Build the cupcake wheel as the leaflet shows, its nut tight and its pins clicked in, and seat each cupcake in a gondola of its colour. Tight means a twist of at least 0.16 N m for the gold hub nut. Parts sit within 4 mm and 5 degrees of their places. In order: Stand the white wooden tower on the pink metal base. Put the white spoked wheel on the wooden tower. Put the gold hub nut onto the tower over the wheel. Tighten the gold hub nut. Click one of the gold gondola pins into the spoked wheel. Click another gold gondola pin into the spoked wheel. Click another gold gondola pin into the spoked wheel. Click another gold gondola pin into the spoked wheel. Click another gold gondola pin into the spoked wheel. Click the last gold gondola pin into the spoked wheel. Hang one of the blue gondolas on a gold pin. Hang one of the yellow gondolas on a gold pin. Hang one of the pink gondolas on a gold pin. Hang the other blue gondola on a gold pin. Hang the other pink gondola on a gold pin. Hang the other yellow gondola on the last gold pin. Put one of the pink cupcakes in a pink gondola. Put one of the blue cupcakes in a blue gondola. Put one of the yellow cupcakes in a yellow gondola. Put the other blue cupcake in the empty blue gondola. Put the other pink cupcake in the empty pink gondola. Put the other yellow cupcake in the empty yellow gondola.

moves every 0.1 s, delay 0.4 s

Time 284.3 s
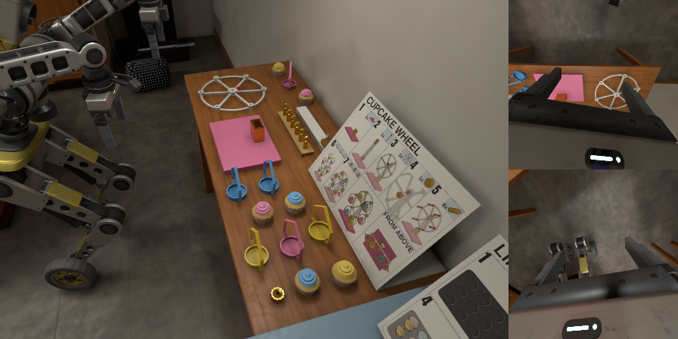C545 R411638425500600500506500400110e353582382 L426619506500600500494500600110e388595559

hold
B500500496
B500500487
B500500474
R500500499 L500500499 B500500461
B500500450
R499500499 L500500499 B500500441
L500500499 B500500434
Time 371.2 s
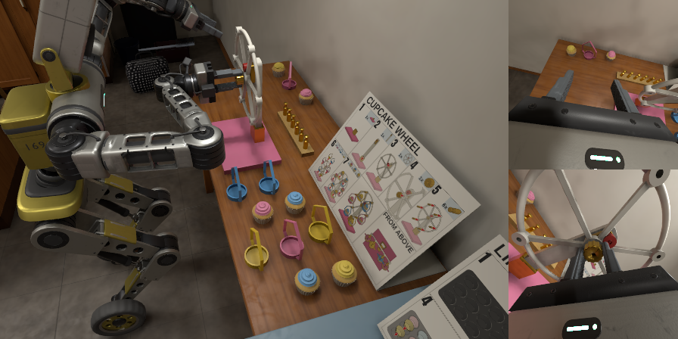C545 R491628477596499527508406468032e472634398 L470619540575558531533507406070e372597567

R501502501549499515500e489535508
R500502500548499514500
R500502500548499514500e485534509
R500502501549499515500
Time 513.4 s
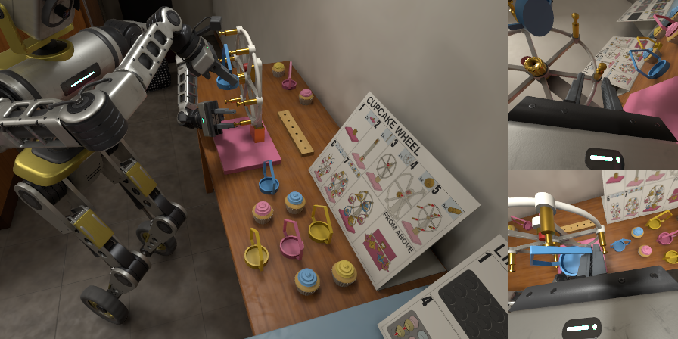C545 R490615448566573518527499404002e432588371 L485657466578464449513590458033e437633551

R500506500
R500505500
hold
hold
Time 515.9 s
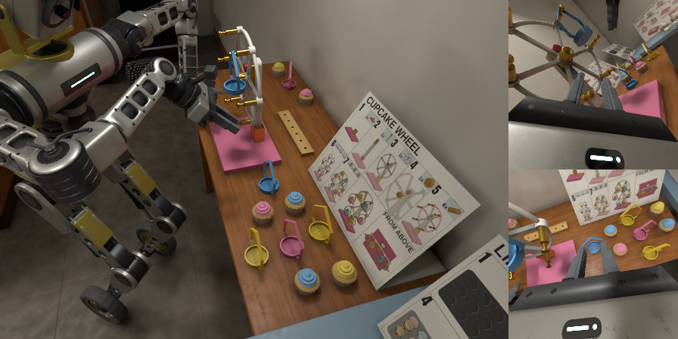C545 R489633415574567509514497401027e419602341 L472652486558467426477581446033e439604557

R497526455504498496500
R498526455504498497500
R500527455502498498500
R502527455500497499500
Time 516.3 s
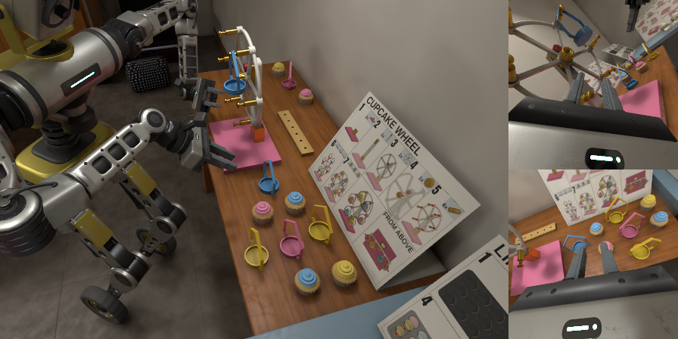C545 R487645395578560515515505401027e401612326 L472652486558467426477581446033e439604557

R504526455498497500500
R506526456496496502500
R508525462495496502500
R510522468495497502500
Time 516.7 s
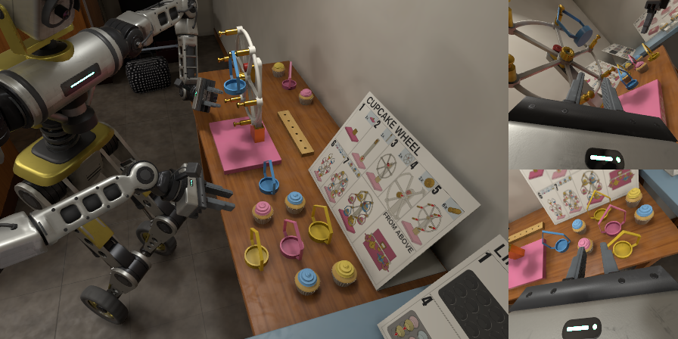C545 R487658373580556521520509402027e385615319 L472652486558467426477581446033e439604557

R511520478496498502500e515488504
R512516486497498501500e518492506
R509511493e513499505
R506506498e507501503
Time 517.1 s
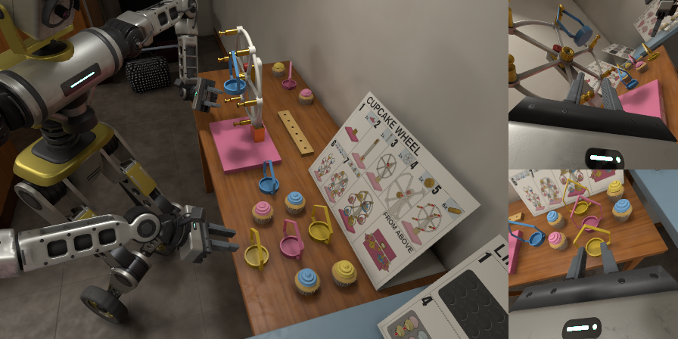C545 R490668357578559522524504403027e385612318 L472652486558467426477581446033e439604557

hold
R501500500
R501500500
hold
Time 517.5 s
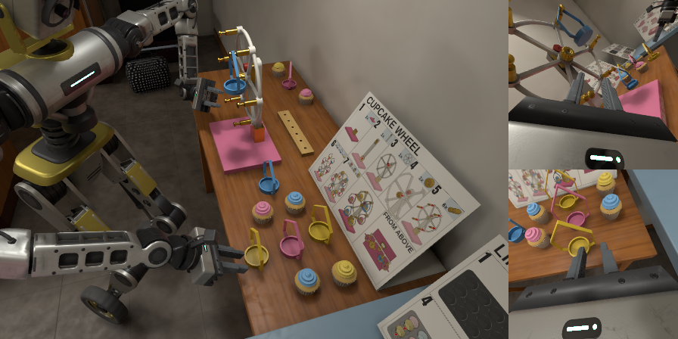C545 R494674352577561522527500404027e390610320 L472652486558467426477581446033e439604557

hold
hold
R506504502499500500500
R513509505
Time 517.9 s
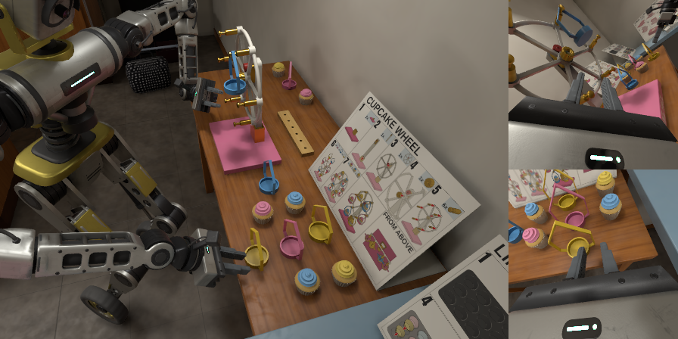C545 R495675352577561521527501404027e391610320 L472652486558467426477581446033e439604557

R518513506500499501500
R520515506
R519513505e525501515
R514512504e522498514
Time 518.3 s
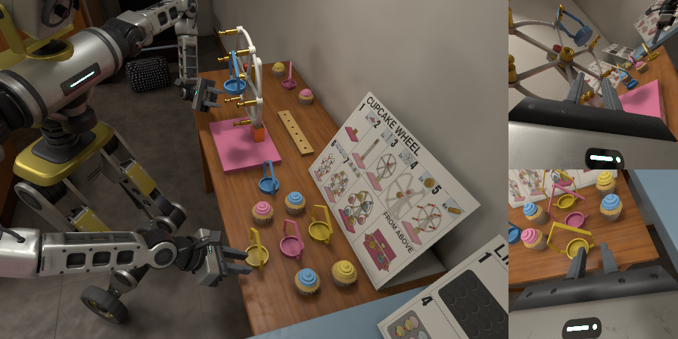C545 R499677353576561521527500404027e394611322 L472652486558467426477581446033e439604557

R510507502e516495511
R507504501e510497508
Re506500504
R501500500499500500500e501500500
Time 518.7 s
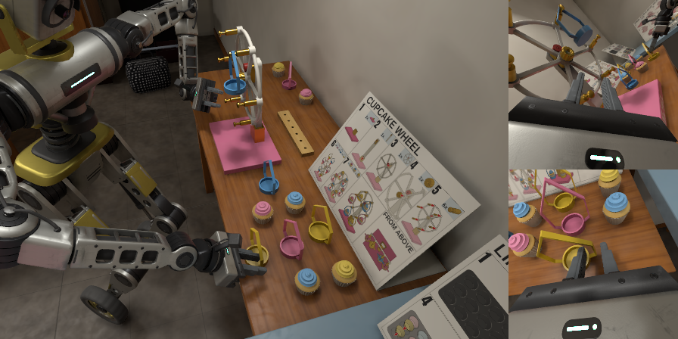C545 R506683355576561522528500404027e405610329 L472652486558467426477581446033e439604557

hold
R499501500500500500473
hold
R500500500
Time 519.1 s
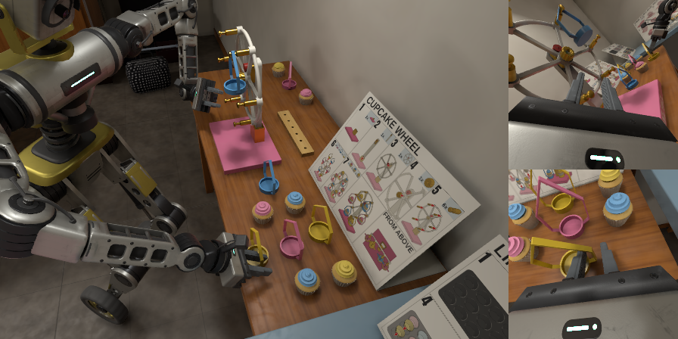C545 R508684356576561522528499404027e407609331 L472652486558467426477581446033e439604557

hold
hold
hold
R500492500e500490499
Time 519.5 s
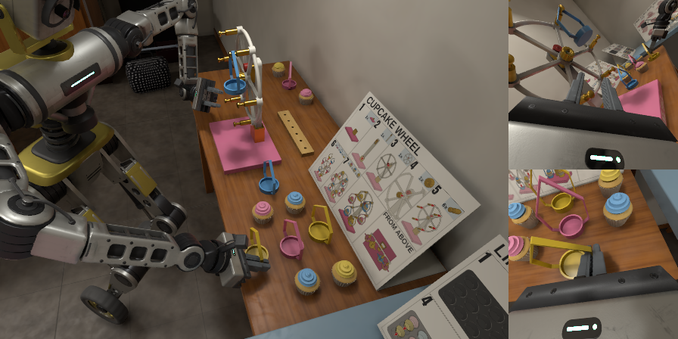C545 R507684356576561522528499404002e407609330 L472652486558467426477581446033e439604557

R500484500e502482500
R500479500e501478500 Le500500501
R499478502e500478500
R498479509498498501500e500483500
R497480518495496502500e498489499
R496480530492493502500e501488502
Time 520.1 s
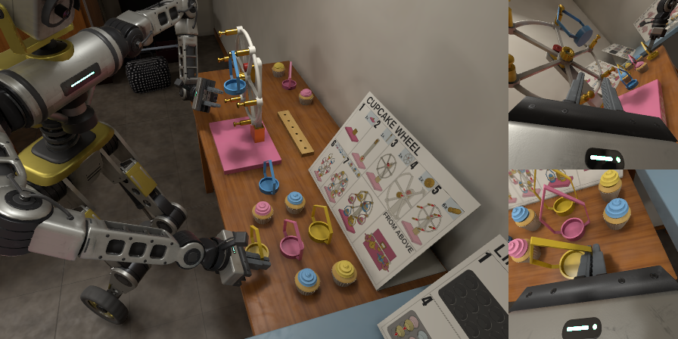C545 R508678356576561522528499404002e408603330 L472652486558467426477581446033e439604557

R494479539490492503500e506483507
R490479545492494505500
R485482546496498507500
R481483545500502508500
